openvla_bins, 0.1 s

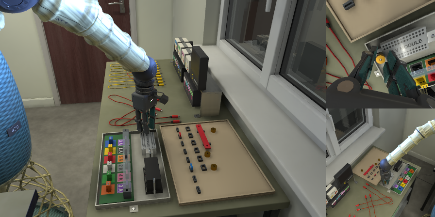R -65 64 989, -1 86 52, -54 43 -72, 25. Base. Camera 620, 0 -86 -51

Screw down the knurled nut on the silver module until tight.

128 129 128 128 92 106 58 128 128 128
